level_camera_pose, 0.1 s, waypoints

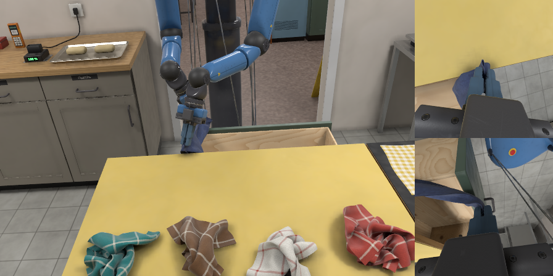R -72 723 1301, 47 88 -1, 1 0 100, 3. L -125 703 1081, -27 87 -42, -92 -11 38, 7. Base. Camera 1547, -4 54 84, 100 7 0
R482681575547588499501500600003 L469676520473587458408489538007 B500500500

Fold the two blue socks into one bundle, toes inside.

R481675576546589500500500600000 L470671521473587458408489538007 B499500500
